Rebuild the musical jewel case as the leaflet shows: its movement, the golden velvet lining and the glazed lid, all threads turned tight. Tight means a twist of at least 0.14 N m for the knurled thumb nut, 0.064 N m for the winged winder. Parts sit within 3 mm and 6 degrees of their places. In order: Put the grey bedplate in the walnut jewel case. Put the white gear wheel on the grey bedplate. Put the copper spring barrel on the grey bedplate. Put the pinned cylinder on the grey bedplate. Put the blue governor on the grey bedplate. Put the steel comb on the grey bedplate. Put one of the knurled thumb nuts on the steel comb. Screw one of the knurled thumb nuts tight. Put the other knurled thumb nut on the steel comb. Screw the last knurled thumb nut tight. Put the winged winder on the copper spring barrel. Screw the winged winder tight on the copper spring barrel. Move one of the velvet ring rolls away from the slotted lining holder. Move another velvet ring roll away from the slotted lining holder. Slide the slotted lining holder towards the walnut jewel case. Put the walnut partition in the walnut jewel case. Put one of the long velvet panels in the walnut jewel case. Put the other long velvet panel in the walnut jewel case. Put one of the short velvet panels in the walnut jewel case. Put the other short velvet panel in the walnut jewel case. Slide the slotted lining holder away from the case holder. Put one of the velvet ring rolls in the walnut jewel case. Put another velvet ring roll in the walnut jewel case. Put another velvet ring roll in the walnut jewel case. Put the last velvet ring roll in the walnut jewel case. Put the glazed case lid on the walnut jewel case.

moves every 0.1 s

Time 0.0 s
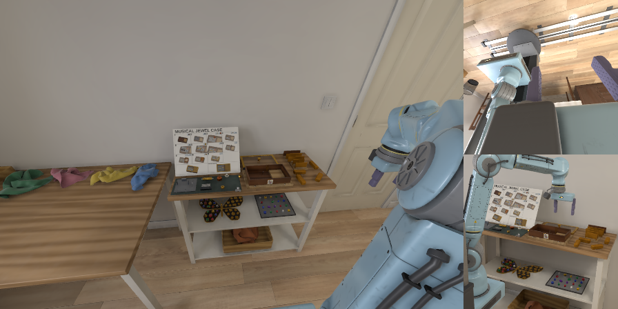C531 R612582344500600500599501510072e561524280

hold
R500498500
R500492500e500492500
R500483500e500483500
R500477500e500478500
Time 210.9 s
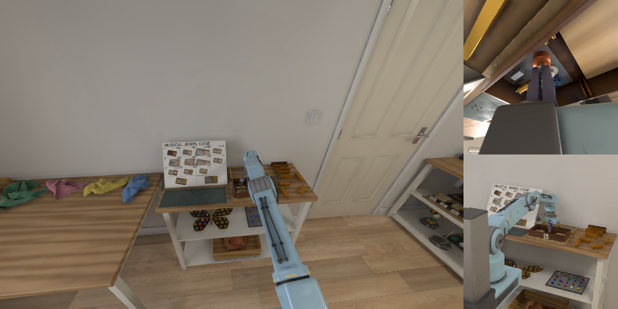C531 R530673448500600505593502464003e531607365

R501502501499547503500
R501502501499551503500
R501502501500552503500
R502502501500553504500
R502502500500553504500
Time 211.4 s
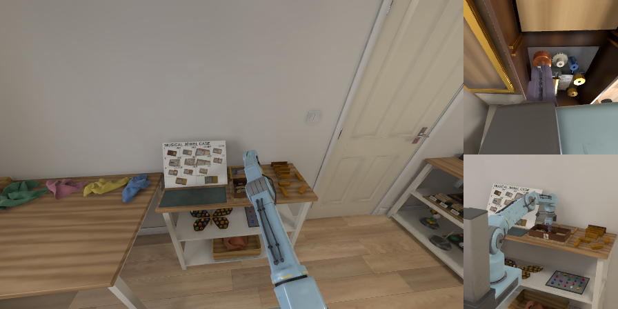C531 R530673448500600505518505402003e530609365

R502502500500552504500
R502502500500553504500
R503502499500553504500
R503502499500552504500
R503502499500552503500
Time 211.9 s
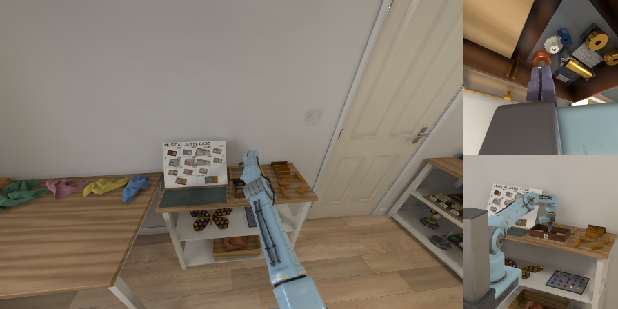C531 R530673448499600505429503429003e529610365

R502502498500553503500
R502502498500553503500
R502502498500552503500
R502502498500544503500
R502502498500535502500
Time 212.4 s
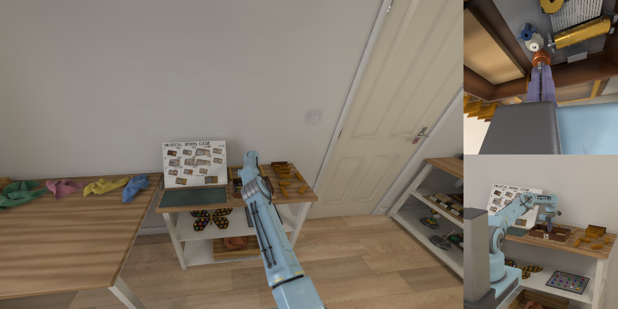C531 R530673448500600505400499504003e526610364

R501502498499521501500
hold
R501502498500501501500
hold
hold
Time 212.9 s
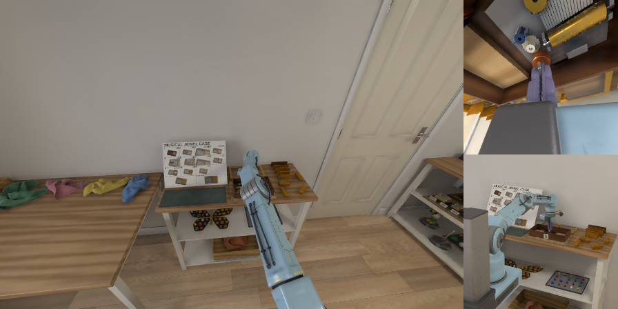C531 R530673448500600506402499522003e525610364

R500500500500500500500
hold
hold
hold
R500500500500500500500
hold
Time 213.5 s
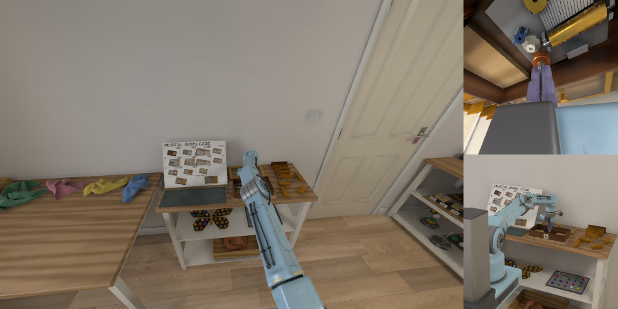C531 R530673448501600505402500522003e525611364

hold
hold
R500500500500500501511
hold
hold
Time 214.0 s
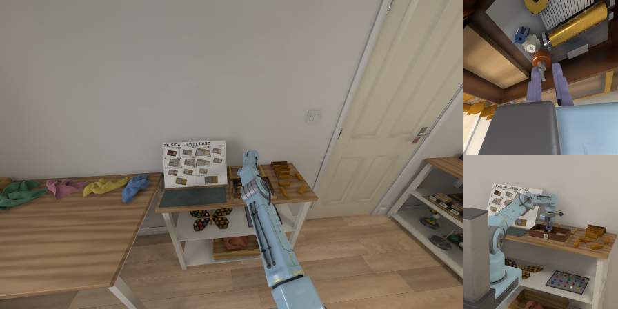C531 R530673448500600505402499522017e526611364

hold
hold
R501496499
R503489498500500501500
R502488498500495501500
R501495499500488500500
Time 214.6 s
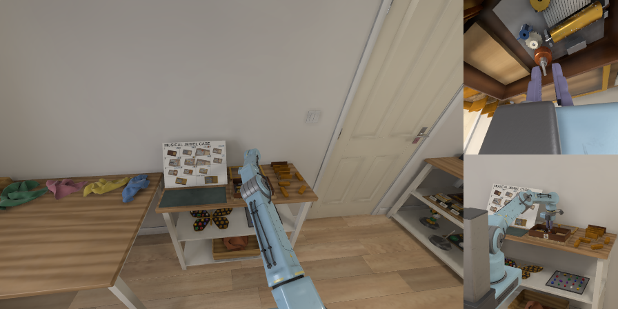C531 R531670447499600505402498519017e525608364

R500500501500474498500
R500500502500458497500
R500500502500449497500
R500500502500446497500
R500499502500447497500
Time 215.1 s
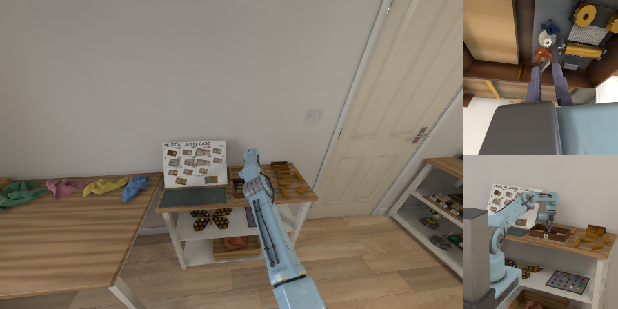C531 R531670448500600505416502446017e528608365

R499499502500448498500
R498500501500449498500
R498500501501449497500
R497500501501448497500
R497500501500449497500
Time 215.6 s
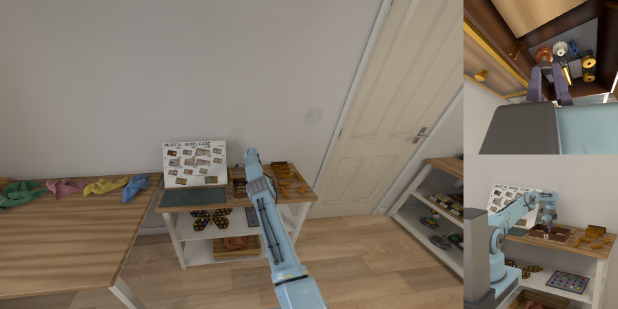C531 R530669449499600505497505400017e531608365

R498501500500449497500
R497500500500449497500
R497501499500449497500
R497501498500449497500
R497501498501452497500
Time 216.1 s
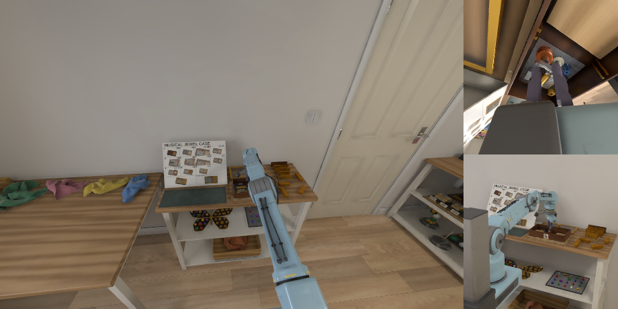C531 R529670449499600505580503439017e532608365

R498501498501461498500
R499502499500474499500
R500509500500487499500
R500514500
R503510500
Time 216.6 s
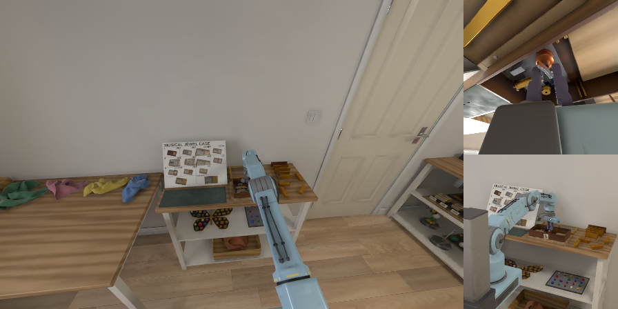C531 R528673448500600505598502478017e532607365

R505504499500500500483
R505501499500500500500
hold
hold
hold
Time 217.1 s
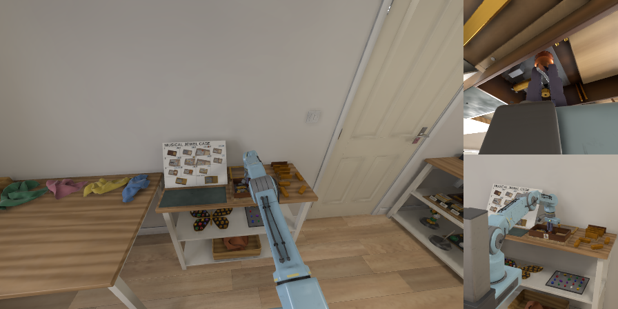C531 R529674448499600505598502478011e532607365

hold
hold
hold
R501500500500496499510
R499500500500490498504
R499500500500485498500
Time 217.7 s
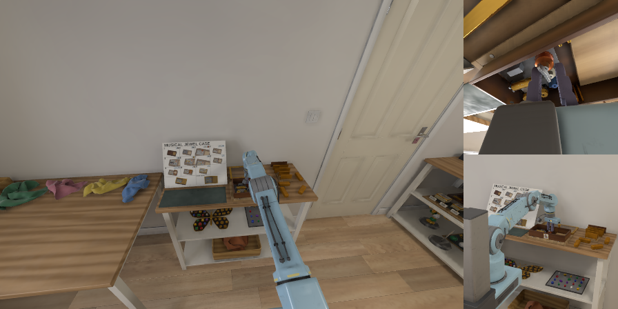C531 R528674448499600506599502486021e532607365

R500499499500484499500
R503498499500488499500
R504499500500493499500
R504500500
hold
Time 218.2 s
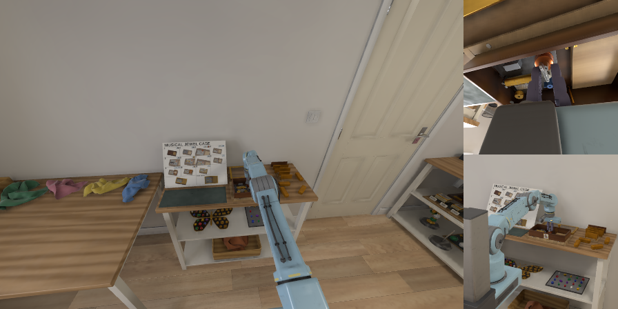C531 R529673448499600505600501505015e533606365

hold
R503500500500500500485
hold
hold
hold
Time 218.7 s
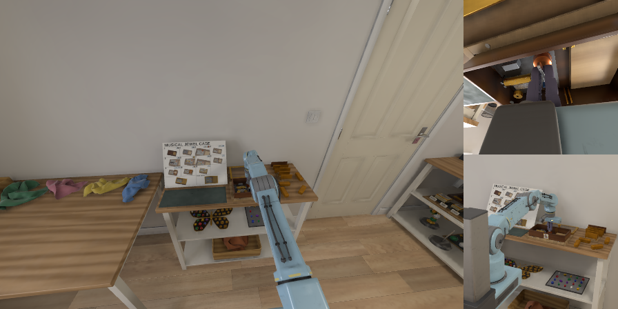C531 R529673448499600505600501505003e533606365

hold
hold
hold
hold
R500502501499512501500
R500502501499526501500
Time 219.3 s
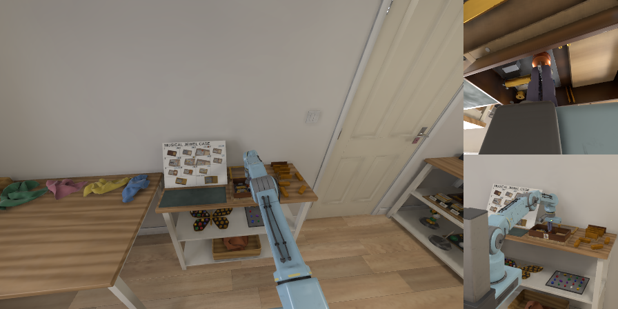C531 R530673448500600505600501492003e533607365

R500502501500539502500
R500502501500547503500
R500502501499552504500
R500502501499553504500
R500502501500552504500
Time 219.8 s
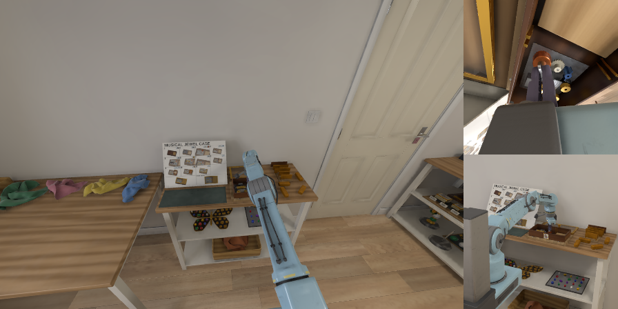C531 R530673448501600505557503418003e531608365

R501502500500552505500
R501502500500552505500
R501502500500553505500
R501502500500553504500
R501502500500553504500
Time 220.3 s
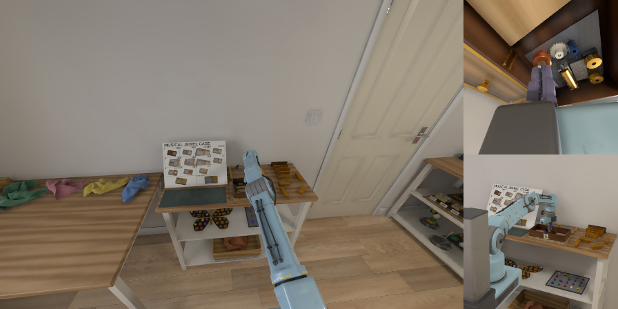C531 R530673448501600504465504406003e530610365

R501502500501552504500
R501502499501553504500
R501502499500553504500
R501502499500552503500
R500502499500545502500
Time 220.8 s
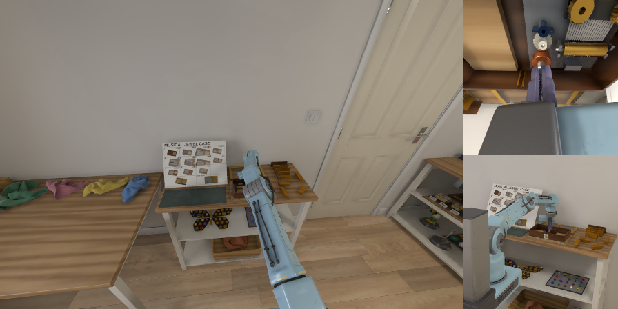C531 R530673448500600505403501474003e528611365

R500502499500535502500
R500502499500521502500
hold
hold
hold
R500500500500500500500
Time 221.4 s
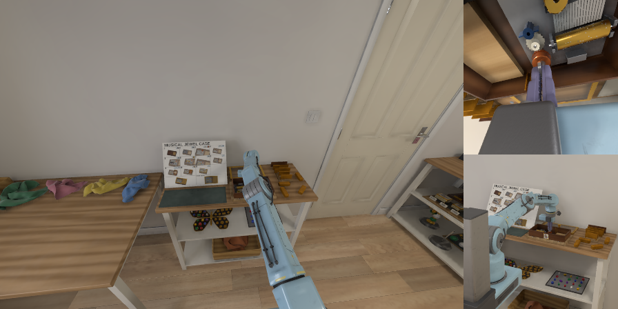C531 R530673448500600505400500499003e527611365

hold
hold
hold
R500500500500500500500
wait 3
R500500500500500500511
hold
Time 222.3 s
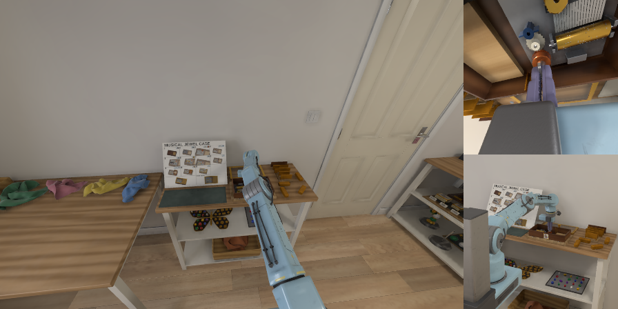C531 R530673448500600504400501499007e527611365

hold
hold
R500498500
R501492499500500501500
R502487498501498501500
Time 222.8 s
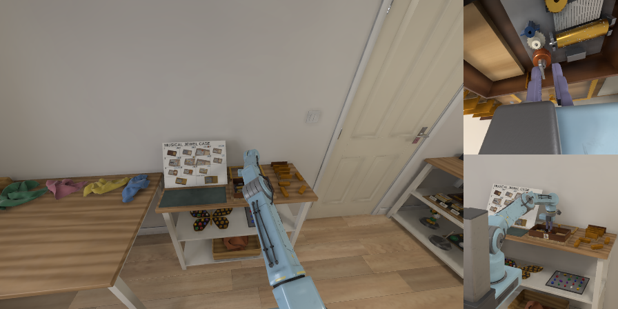C531 R531671448500600505400500499017e527610365

R502490499501492500500
R499497500500482499500
R499500501500466498500
R500500501500452497500
R500500502500448497500
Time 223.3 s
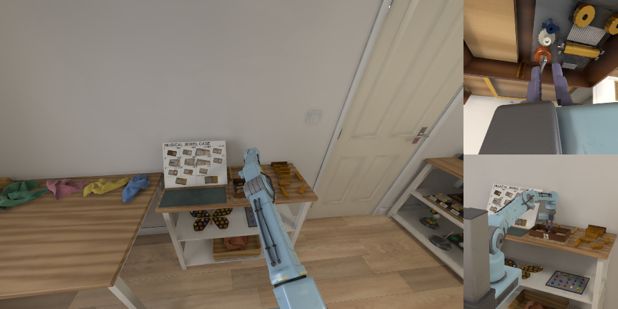C531 R531669448500600505412502452017e528607364

R499501502500449497500
R499500502500449497500
R499499502500449497500
R498500501500449498500
R497500500500449498500
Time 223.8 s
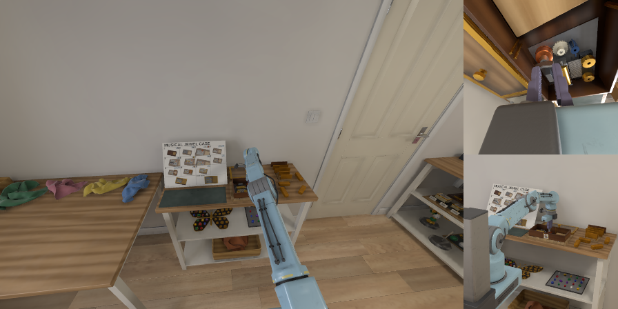C531 R530669449499600505499505400017e532609365

R498500500501449497500
R497500500501449497500
R496499499500449497500
R497500499500449497500
R498501498500448497500
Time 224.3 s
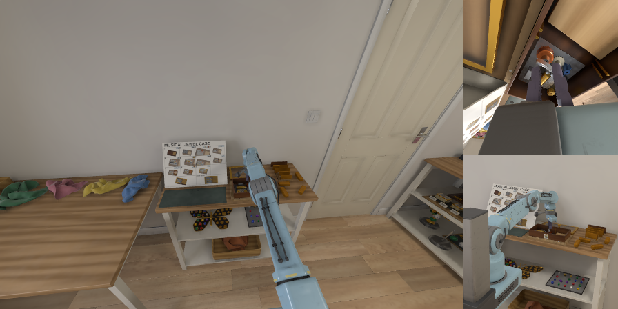C531 R528669449499600505581504441017e532608365

R498500497501447497500
R498500497501454497500
R499500498500466498500
R499505499500480499500
R500512501
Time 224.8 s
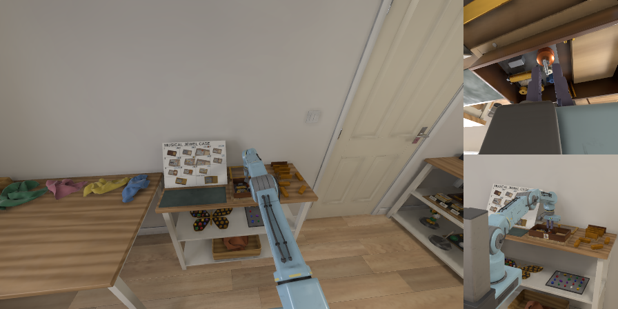C531 R528671448499600505600501501017e532605365

R502512501
R505508501500500500483
R505502500
hold
hold
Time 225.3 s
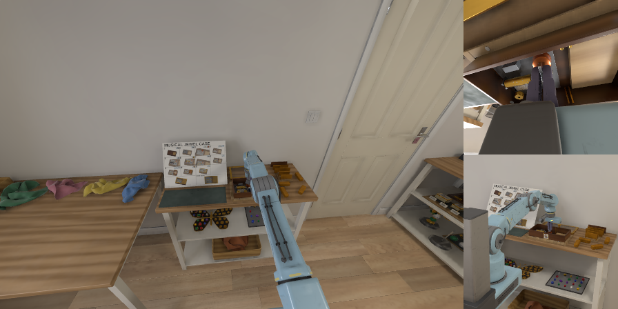C531 R529673448499600505600501501003e533607365

hold
hold
hold
hold
R499501500500514500500
R500501500499527501500
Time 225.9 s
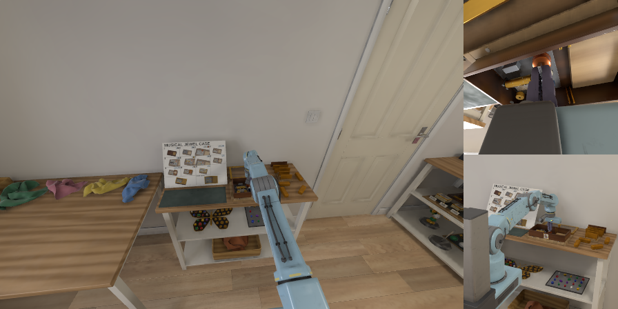C531 R529673448500600505600501493003e533606365

R500501501499532502500
R500501501500532502500
R500501500500527502500
R499501500499520502500
R499501500499517501500
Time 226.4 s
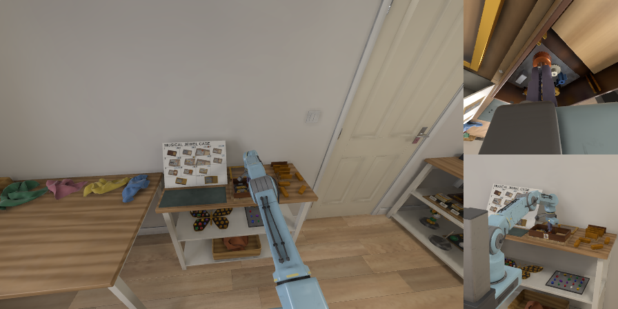C531 R530673448500600506585503448003e532608365

R499501500500516501500
R500501500500516502500
R500501500499516502500
R500501500499516502500
R500501500500517502500
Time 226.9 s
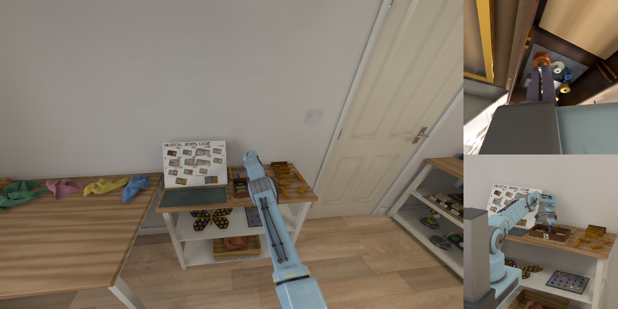C531 R530673448500600505563504423003e532608365

R500501500500516502500
R500501500500516502500
R500501500500516502500
R500501500500516502500
R500501500500516502500
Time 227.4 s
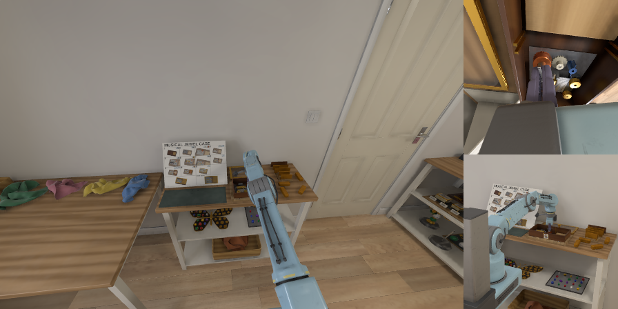C531 R530673448501600505537504407003e531609365

R500501500500516502500
R500501500500517502500
R500501500500517503500
R500501500500516503500
R500501500500516502500
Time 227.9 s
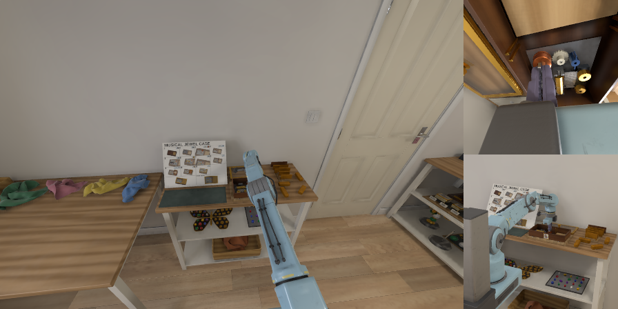C531 R530673448500600504507504400003e531610365

R500501500501516502500
R500501500501516502500
R500501500500516502500
R500501500500516502500
R500501500501516502500
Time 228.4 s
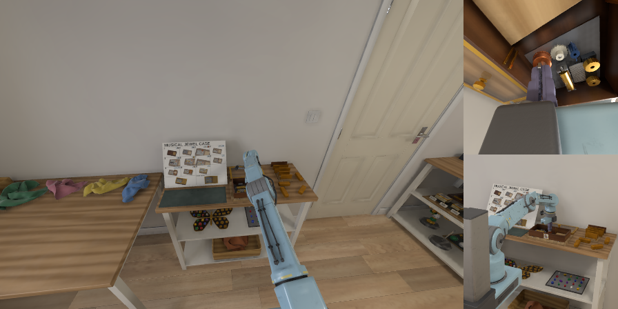C531 R530673448500600504480504402003e530610365

R500501500501515502500
R500501500500510501500
hold
hold
R500501500501500501511
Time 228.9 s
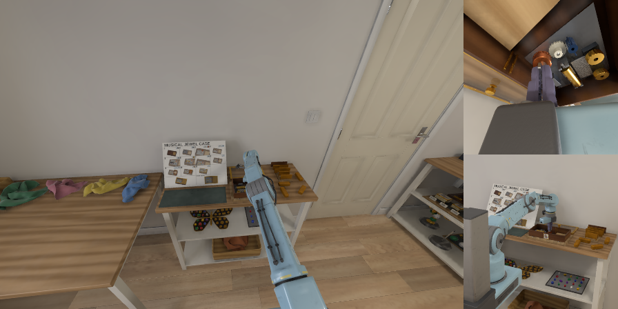C531 R530673448500600504463504407003e530610365

hold
hold
hold
R499500500
R500500501
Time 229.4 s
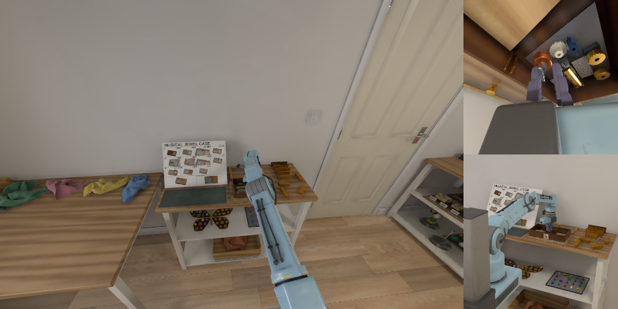C531 R530674448499600505462504407017e530609365

R500500502
R501500502
hold
hold
hold
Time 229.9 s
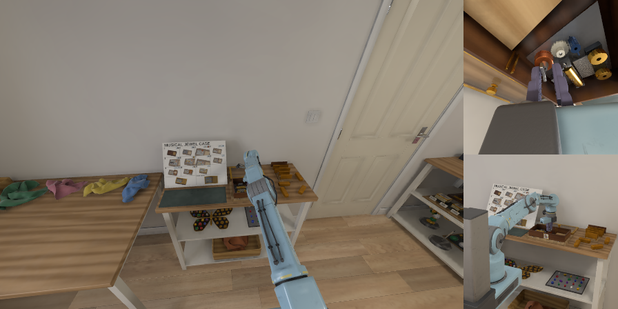C531 R530674449499600505463504407017e531611365

R500492500
R500485499
R499488498500494499500
R499496499500484499500
R499500500500468498500
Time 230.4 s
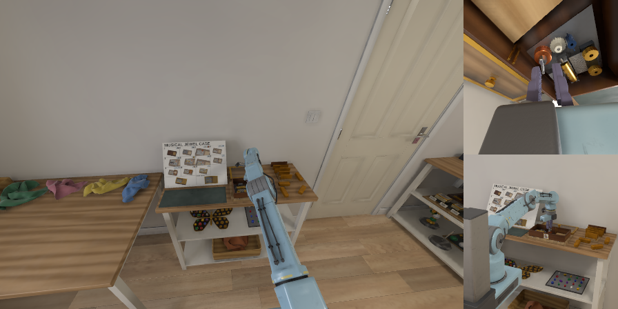C531 R530669449500600505469505405017e531608365

R499500500500455497500
R498500500500450497500
R498501500500449498500
R498500500501450498500
R498500500501448497500
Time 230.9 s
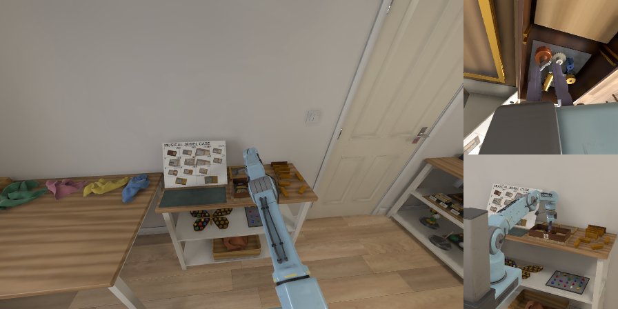C531 R529670449499600505551505414017e532607365

R498500499500448497500
R498500498500447497500
R498500497501447497500
R498499497501446497500
R500500497500446497500
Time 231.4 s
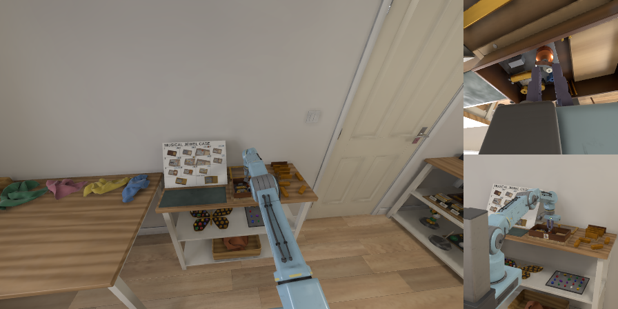C531 R528669448499600505600501505017e533604365

R501500497500446497500
R501500497501446497500
R501500497501446497500
R502500498501455497500
R502500498500468498500
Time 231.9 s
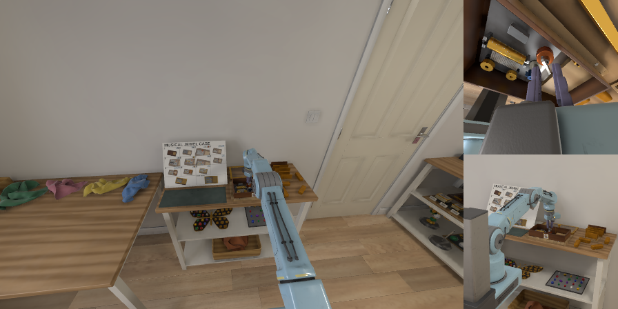C531 R529670446500600505553496585017e535600364

R500505499500482499500
R500513501500493500500
R501513503
R502507505500500500483
R502501504
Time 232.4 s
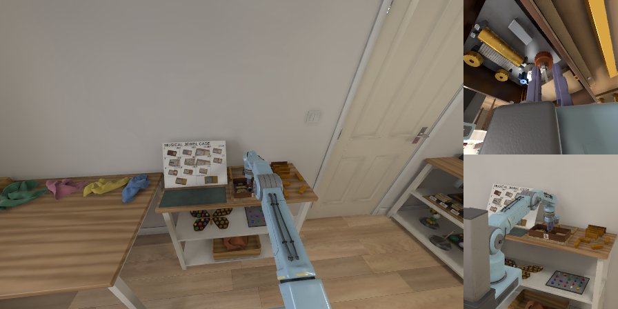C531 R529674447499600505538496592017e536604365

hold
R501501501
hold
hold
hold
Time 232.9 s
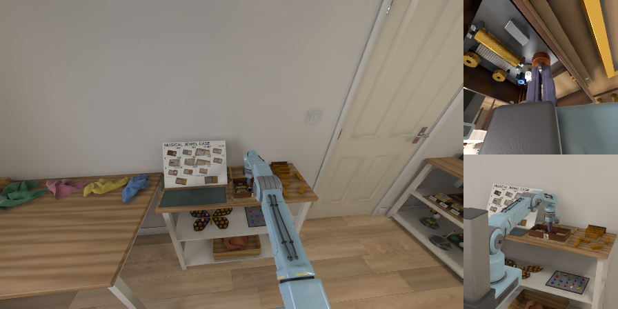C531 R530674447499600505538496592003e536606365

hold
R500501499500507500500
R500501499500514501500
R500501499500517501500
R499501499500517501500
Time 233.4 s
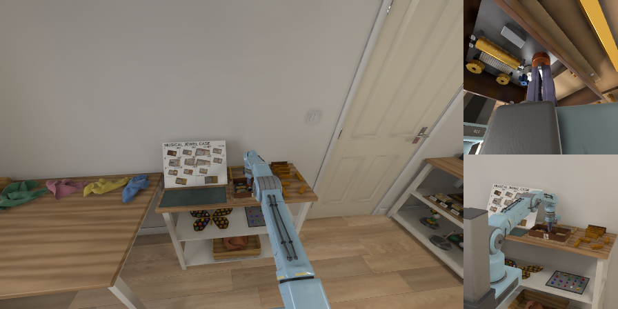C531 R530673447499600504550496587003e536606365

R499501499501517501500
R499501499501517501500
R500501499500517501500
R500501499500516501500
R499501499500517501500
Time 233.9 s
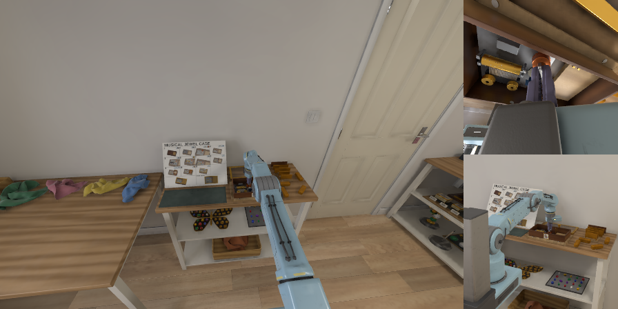C531 R530674448499600505575497566003e535606365

R499501499500517501500
R499501499500517501500
R499501499500516501500
R499501499500512501500
R499501499500508500500
